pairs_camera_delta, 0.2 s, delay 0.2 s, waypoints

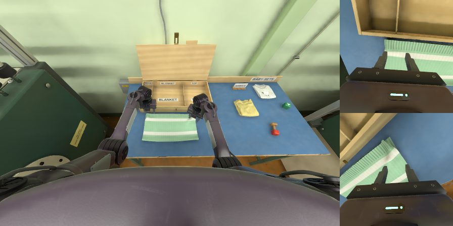R 171 40 811, 0 53 85, 86 43 -27, 50. L -146 -11 836, 0 52 86, 100 0 0, 50. Base. Head 0 57. Camera 786, 0 -54 -84

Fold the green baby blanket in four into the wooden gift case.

R: position x=-10 y=+28 z=-12 rotation rx=-0.6 ry=+8.4 rz=+13.2 | L: position x=+20 y=+0 z=+0 rotation rx=-1.1 ry=+0.0 rz=-0.1 | base forward=+0 left=+0 turn_left=+0.0
